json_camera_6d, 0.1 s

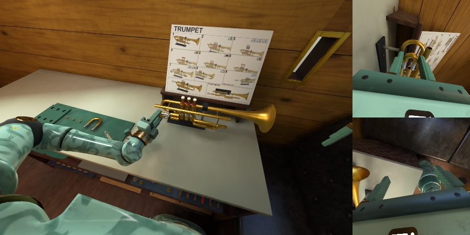R 423 109 286, 0 68 74, 26 71 -65, 110. L -80 -8 574, 44 -67 60, 0 -67 -74, 37. Base. Head 15 48. Camera 526, 0 -67 -74
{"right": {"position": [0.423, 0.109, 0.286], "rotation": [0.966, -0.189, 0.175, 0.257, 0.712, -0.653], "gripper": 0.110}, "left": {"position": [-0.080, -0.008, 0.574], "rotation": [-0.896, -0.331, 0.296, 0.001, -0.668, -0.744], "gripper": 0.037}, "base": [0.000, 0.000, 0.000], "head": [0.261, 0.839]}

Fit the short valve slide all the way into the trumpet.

{"right": {"position": [0.423, 0.109, 0.286], "rotation": [0.966, -0.188, 0.175, 0.257, 0.712, -0.653], "gripper": 0.110}, "left": {"position": [-0.074, -0.011, 0.583], "rotation": [-0.896, -0.329, 0.297, 0.000, -0.670, -0.743], "gripper": 0.027}, "base": [0.000, 0.000, 0.000], "head": [0.258, 0.839]}
